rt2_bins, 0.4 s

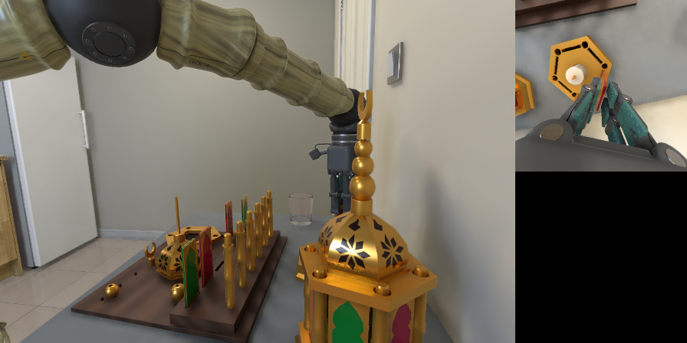R 1004 -128 142, 0 0 -100, 84 54 0, 14. Base. Camera 638 -674 334, 27 95 -16, 96 -28 -3

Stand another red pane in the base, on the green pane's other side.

0 105 142 174 128 127 107 223 128 128 128
